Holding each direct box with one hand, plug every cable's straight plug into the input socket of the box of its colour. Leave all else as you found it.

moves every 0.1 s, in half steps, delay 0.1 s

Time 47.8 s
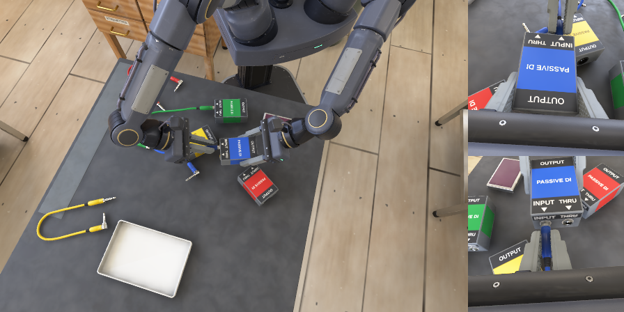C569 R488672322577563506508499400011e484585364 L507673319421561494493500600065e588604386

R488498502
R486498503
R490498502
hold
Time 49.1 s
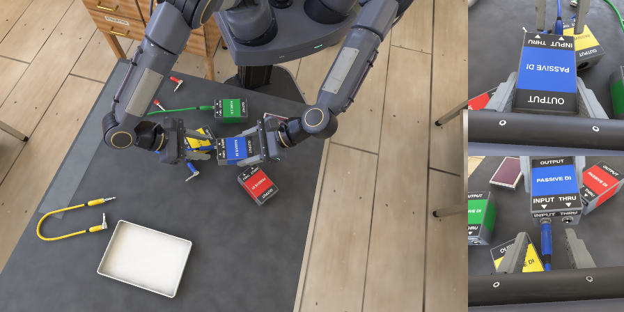C569 R485672322578562507510500400051e482588363 L505673319420560493491500600065e587604386

R501498504500500500500
hold
R502498502
R511502494
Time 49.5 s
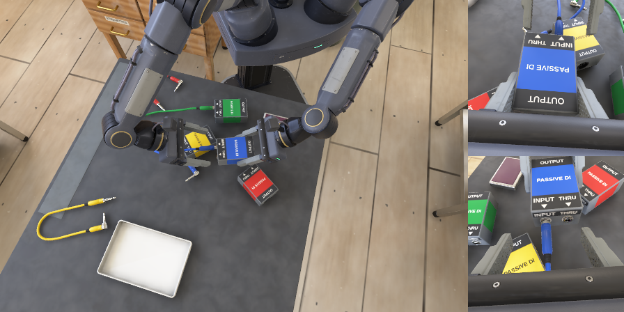C569 R485672322578562507509500400086e482587363 L505673319420560493491500600065e587604386

R520506486
R534508486500502500500e518508488
R545506490e525500491
R553502498
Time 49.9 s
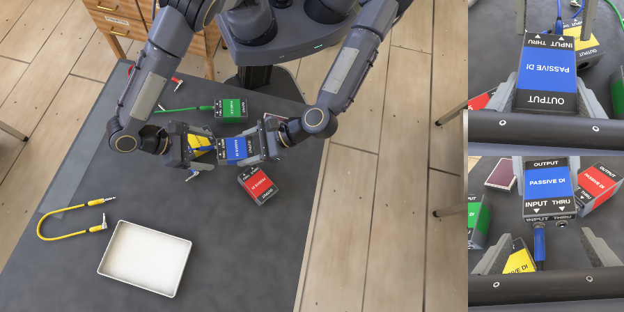C569 R488673319579561507509500400086e483588362 L505673319420560493491500600065e587604386

R554498504
R544496506
R529496505
R515498503
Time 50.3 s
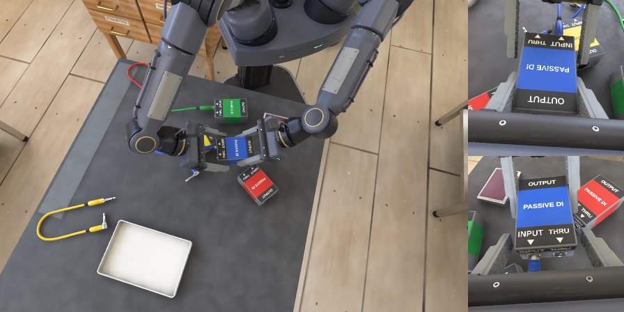C569 R498673319579562507508500400086e488585362 L505673319420560493492500600065e587604386

hold
hold
hold
R500498502500500500460
R500498502500500498460
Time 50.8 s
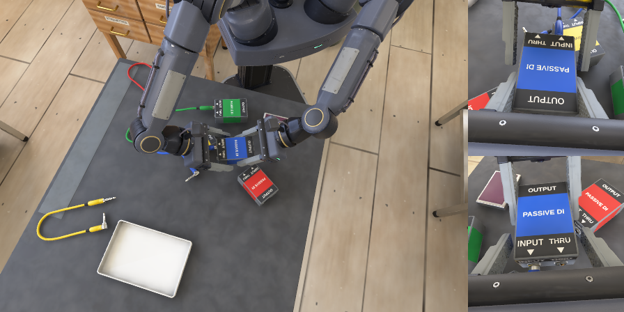C569 R500674319579562507508500400086e489585362 L505673319420560493491500600065e587604386

R500498502500500500460
R501498504500500500460
R501496504500500500460
R501498504500500500490
